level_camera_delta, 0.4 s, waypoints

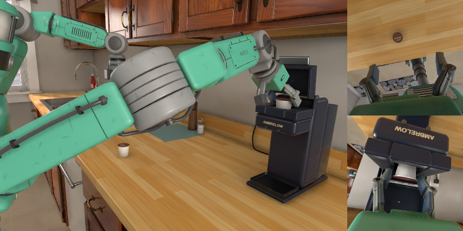R 329 111 701, 64 64 43, -57 1 82, 61. L -206 166 914, 0 100 0, 57 0 -82, 116. Base. Camera 398, 0 23 97, 100 -2 0

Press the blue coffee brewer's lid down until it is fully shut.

R469442475513499480500 L499500499 B500500500
